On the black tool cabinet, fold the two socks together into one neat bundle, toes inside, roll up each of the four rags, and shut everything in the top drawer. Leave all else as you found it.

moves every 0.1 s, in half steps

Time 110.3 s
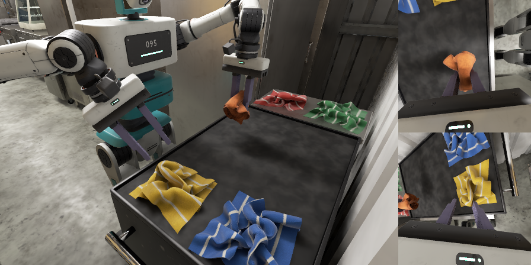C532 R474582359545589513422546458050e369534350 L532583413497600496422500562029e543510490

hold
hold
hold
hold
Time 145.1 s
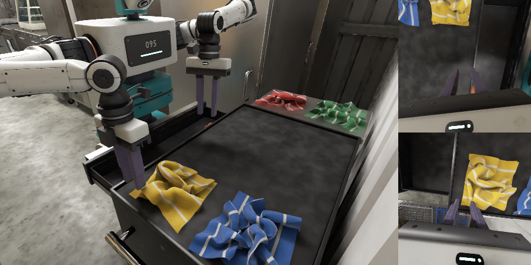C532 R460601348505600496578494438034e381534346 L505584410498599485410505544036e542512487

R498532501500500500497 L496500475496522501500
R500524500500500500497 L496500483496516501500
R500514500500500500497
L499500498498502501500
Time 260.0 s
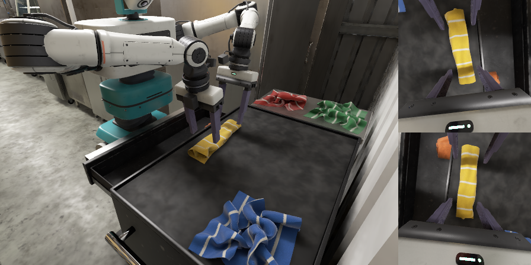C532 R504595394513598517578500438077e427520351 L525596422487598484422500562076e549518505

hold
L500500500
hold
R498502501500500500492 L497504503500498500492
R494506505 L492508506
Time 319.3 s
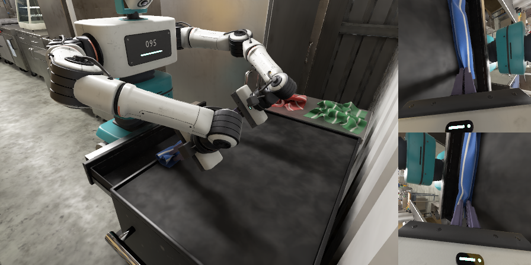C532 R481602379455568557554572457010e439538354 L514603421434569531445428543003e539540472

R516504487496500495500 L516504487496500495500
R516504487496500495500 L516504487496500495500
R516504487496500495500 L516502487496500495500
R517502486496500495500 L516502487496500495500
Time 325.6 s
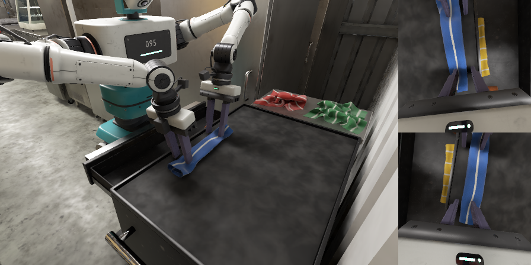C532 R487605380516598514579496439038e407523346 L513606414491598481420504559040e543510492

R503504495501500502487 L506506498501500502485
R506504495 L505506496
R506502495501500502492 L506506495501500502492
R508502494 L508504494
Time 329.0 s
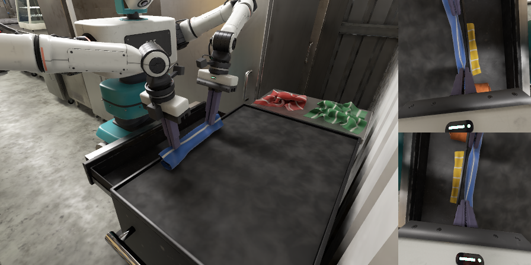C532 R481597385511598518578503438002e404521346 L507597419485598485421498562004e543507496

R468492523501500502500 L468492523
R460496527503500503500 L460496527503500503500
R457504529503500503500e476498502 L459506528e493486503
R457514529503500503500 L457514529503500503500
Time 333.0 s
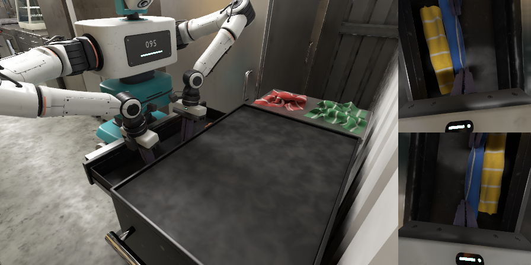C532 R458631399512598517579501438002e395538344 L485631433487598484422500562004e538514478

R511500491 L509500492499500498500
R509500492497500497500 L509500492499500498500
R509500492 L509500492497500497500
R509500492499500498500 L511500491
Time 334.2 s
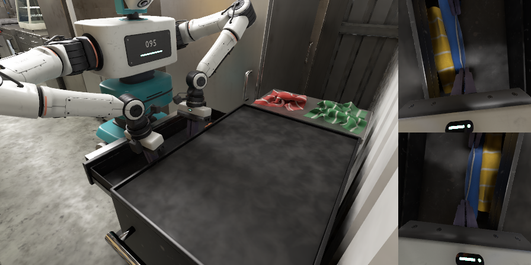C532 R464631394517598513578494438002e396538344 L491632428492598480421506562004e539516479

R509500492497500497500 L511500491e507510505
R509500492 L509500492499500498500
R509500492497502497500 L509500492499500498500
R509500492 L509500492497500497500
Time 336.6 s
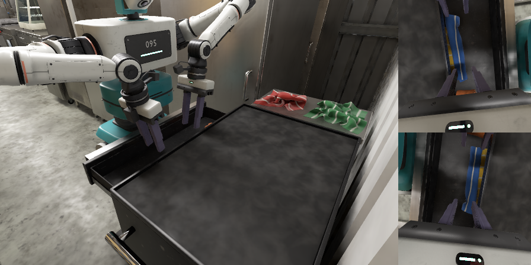C532 R464603394514598516579499438044e391527345 L491603428487598483421501562044e540504493

R509454492 L508454494
R505474496 L506474495
R502492499
hold
hold
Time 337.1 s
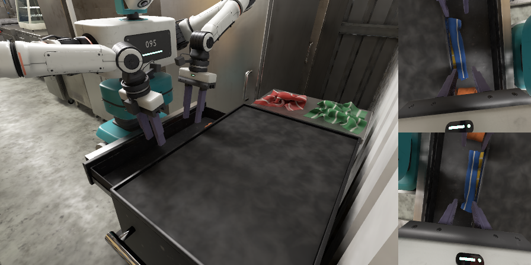C532 R465598393512598517579500438044e392525346 L492599427487598484421500562044e540503496

hold
R511492494498502501500 L519492505502500499500
R520482487495500504500 L542482510505500496500
R531476481494500505500e535476502 L562474517505500496500
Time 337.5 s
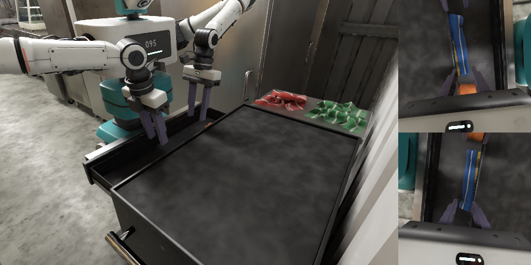C532 R468596391511598515579501438044e394524346 L498596429488598486421500562044e541503499

R537472476494500505500e539474504 L576470521506500495500
R538472474494500505500e541474506 L581470527508500494500
R538476474494500505500 L581474527508500494500
R540486473494500505500 L581480530506500495500e505502542
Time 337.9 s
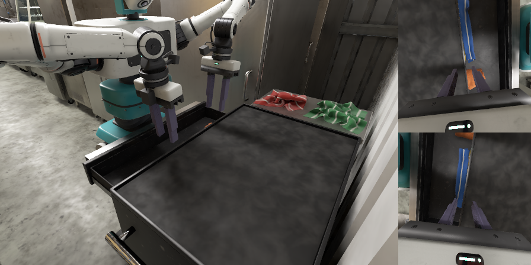C532 R477590386507599510578501438044e403518347 L516590435492599490421500562044e544504510

R541494475493500503500 L580486533506500495500e504502540
R538498474493500503500 L580490536506500495500e503506539
R538498474493500503500 L580490536506500495500
R541500475494500502500 L580492539506500495500
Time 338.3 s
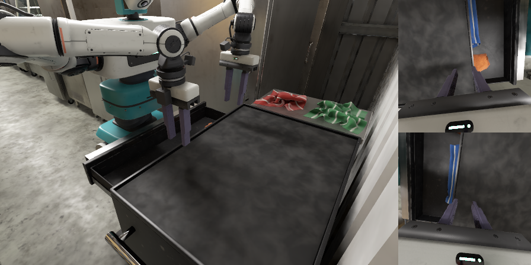C532 R486590380503600505578500438044e413516348 L534587443495600494422499562044e545506519

R541502475494500502500 L579494541508500494500
R541502475493500503500 L579496544508500494500
R540500476493500503500 L576496544506500495500
R532500479494500502500 L563498537505500496500e499504524
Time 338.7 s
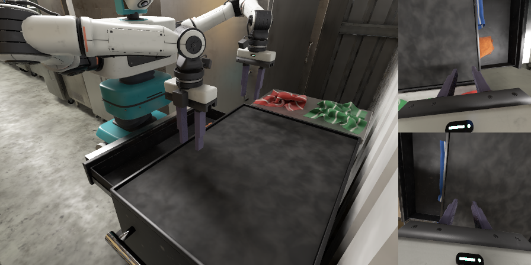C532 R495590375501600501579500438044e422516351 L551586453498600499421499562044e545509527

R524500486 L547500526503500495500
R512500493498500501500 L524500514
L507500505
hold
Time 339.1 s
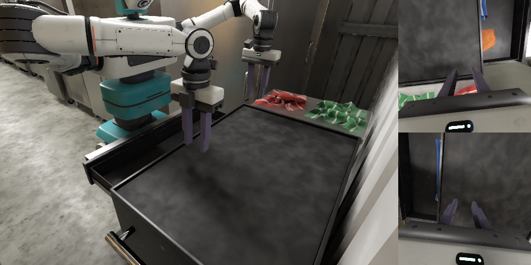C532 R497590374499600500579500438044e426516352 L555586456500600500422500562044e545509529

hold
hold
L500500500
R495500491 L509500511502500499500
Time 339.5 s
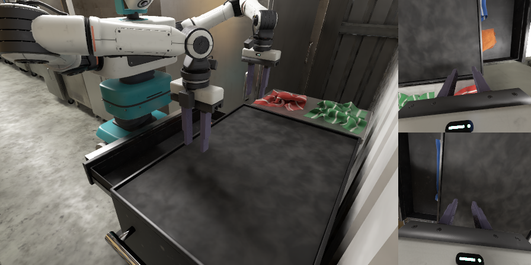C532 R497590373500600499578500438044e426516352 L555586456500600500422500562044e545509529

R487500477 L523500528506500495500
R474500462 L537504542509500492500
R466500448e456502487 L548508556512500490500
R464500442e452502488 L552512561516500487500
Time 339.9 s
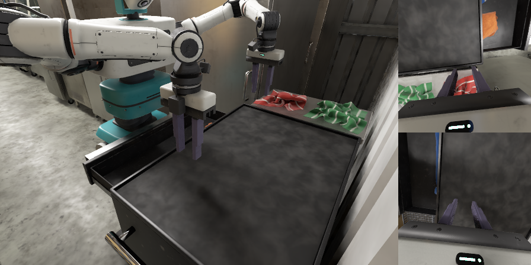C532 R491590364500600500578500438044e419517349 L564588466506599508422500562044e545510533

R462500443 L546514558517500486500e506522513
R463500445 L542518549517500486500e509530511
R466500448 L535522541516500487500
R464500449 L528526534512500490500
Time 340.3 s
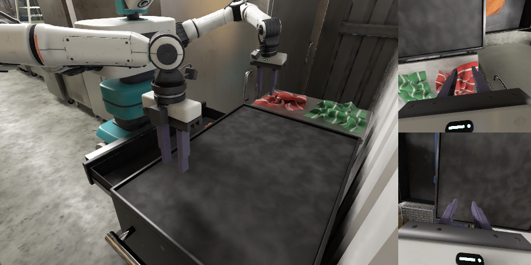C532 R483590352500600500579500438044e409519347 L573592477515597520422500562044e546515536

R460500447 L522534531509500492500
R464500452 L518540526506500495500e508530509
R474498464 L515540519505500496500e508530507
R484498477 L510538512
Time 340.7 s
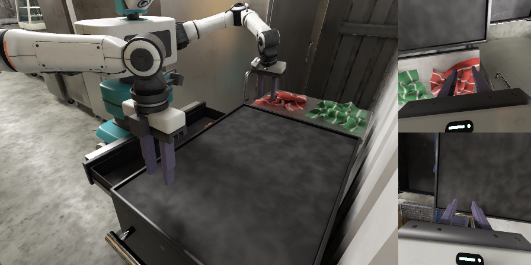C532 R476590343500600500578500438044e401521346 L576600482518595524422499562044e547520537

R489500486 L506532508
L503526503
R499500498 L501520502
L501512502
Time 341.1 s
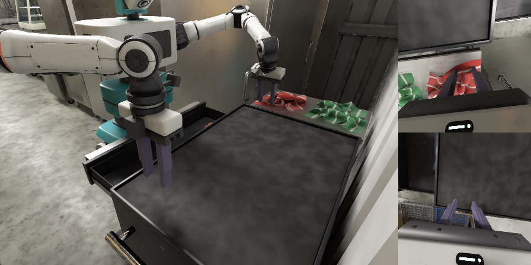C532 R475590341500600499578500438044e400521346 L577606483519595525422499562044e548522537

hold
R500500500
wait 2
L502502499
hold
L500502500
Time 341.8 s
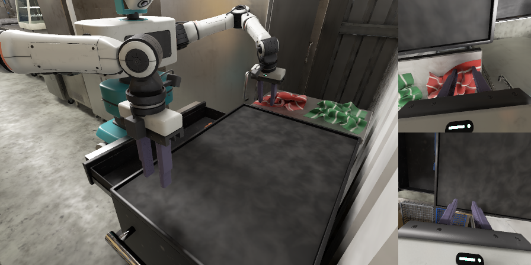C532 R475590341500600499578500438044e400521346 L577606483519595524422500562044e548522537

L498502501
L500504503
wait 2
L500502500
L498502501500500500493
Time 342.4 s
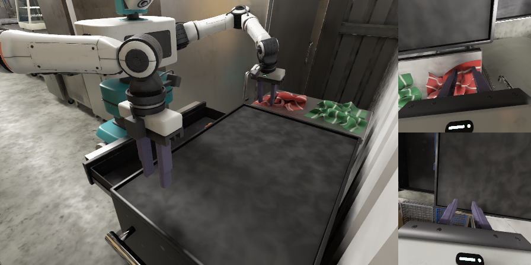C532 R475590341500600499578500438044e400521346 L577607483519595524422500562044e548523537

L497502503
L495504507500500500490
L493504508
L492504506501500502490
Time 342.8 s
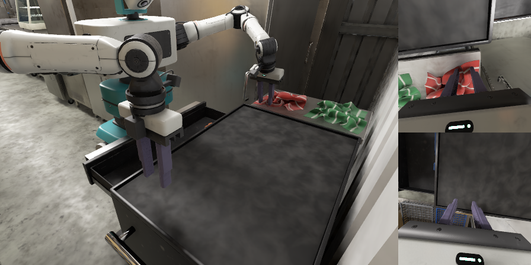C532 R475590341500600499578500438044e400521346 L576607484519595524422500562034e548523538

L492504506503500500490
L495504507500500500490
L493504508500500500490
R500500500 L493504508500500500493
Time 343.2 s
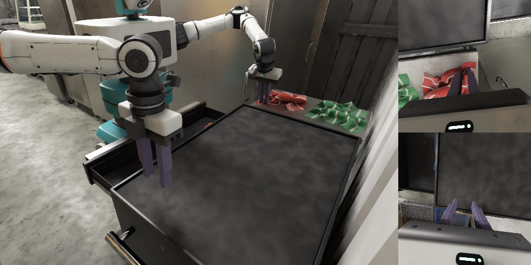C532 R475590341500600499578500438044e400521346 L575607485519595524422500562015e547523540

L492504506500500500493
L495506504501500502495
L497506503501500502500
hold
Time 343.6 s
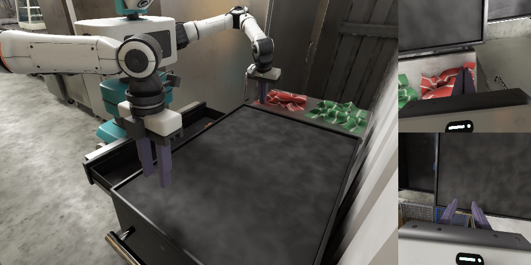C532 R475590341500600499578500438044e400521346 L574607486519595525422500562002e547523540

hold
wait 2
L497496500
L496484495
L499474486
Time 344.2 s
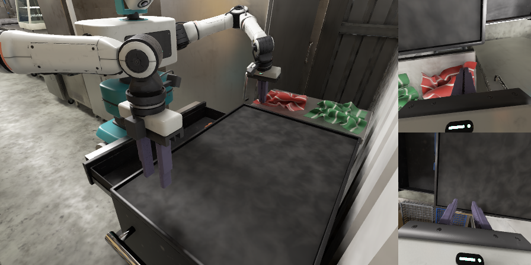C532 R475590341500600499578500438044e400521346 L573604485519595525421499562002e547523540

L495468478
L493474472498500501500
L495480468
L492486458497500503500
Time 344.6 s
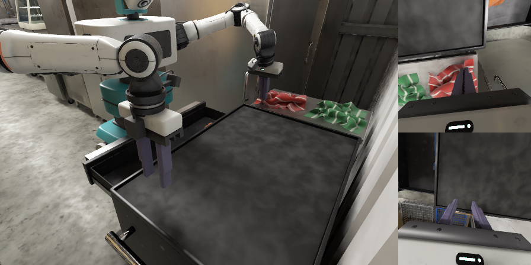C532 R475590341500600499578500438044e400521346 L572599478518595524421499562002e548520536

L488490450495500504500
L488492443494500502500
L488494440494500502500
L490494439495502504500e503488449
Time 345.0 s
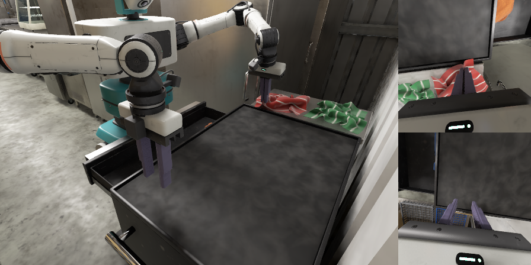C532 R475590341500600499578500438044e400521346 L569597466516597520421500562002e549518526

L490496439495502504500
L494500438494500502500
L496502441494500502500
L499504442494500502500
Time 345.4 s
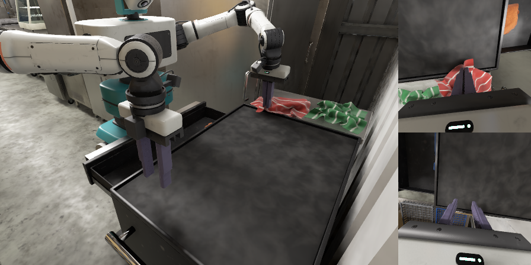C532 R475590341500600499578500438044e400521346 L568597452513598517422500562002e550517515

L501504440493500503500
L504506438493500503500
L504506438494500502500
L504508438494502502500
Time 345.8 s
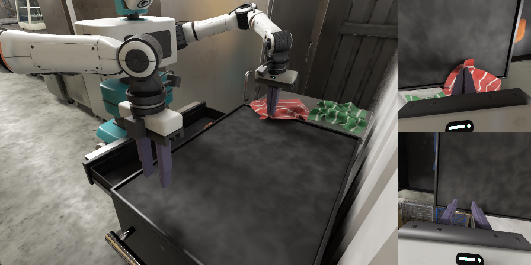C532 R475590341500600499578500438044e400521346 L569599439511599513422500562002e549519504

L503506436494502502500
L501506438494500502500
L498508440494500502500
L495508440493500503500
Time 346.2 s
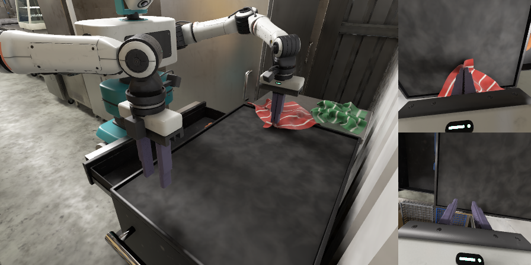C532 R475590341500600499578500438044e400521346 L569600425508599509422501562002e547523493

L494506441493500503500
L492506442493500501500
L489506442493500501500
L486504442493500503500
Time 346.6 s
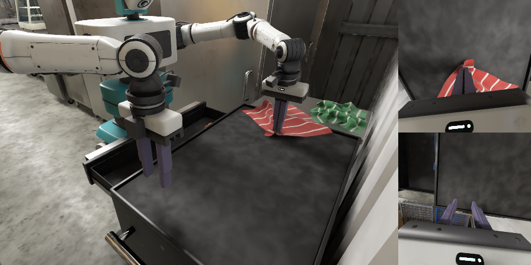C532 R475590341500600499578500438044e400521346 L567602412506600504422502562002e544526483

L484506441493500503500
L482506440491502502500
L482506443491502502500
L482504443491500502500
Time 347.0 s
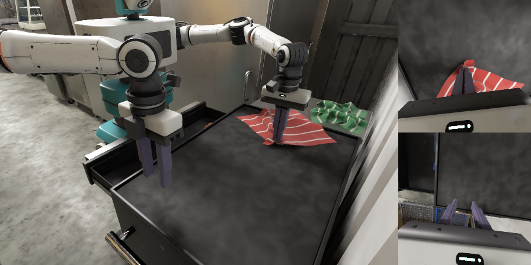C532 R475590341500600499578500438044e400521346 L563603399503600498422504562002e539529473

L479506442493500503500
L481506454494500502500
L485504466496500501500
L492500481
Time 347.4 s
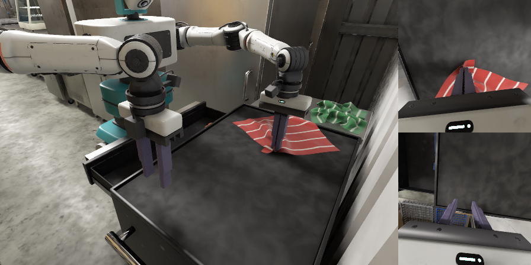C532 R475590341500600499578500438044e400521346 L559604390501600495422504562002e533533465

L498500494
hold
hold
L496500485494500499500
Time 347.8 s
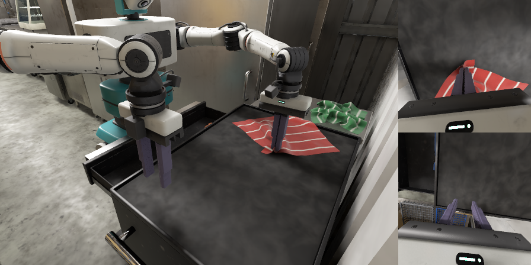C532 R475590341500600499578500438044e400521346 L559604389502600494422505562002e533533464

L491500469489502499500
L482500455485502497500
L477500449482502497500
L473500450482502497500
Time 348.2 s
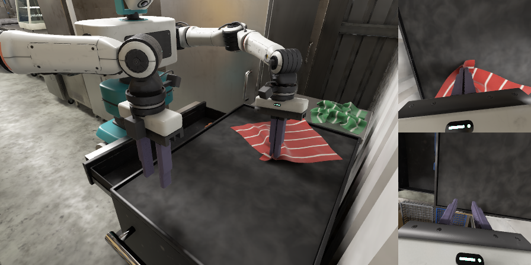C532 R475590341500600499578500438044e400521346 L555604379503598483423514562002e532533463

L471500454480502498500e506490508
L468500457480502498500e508490509
L467500459483502498500
L460500466488502502500
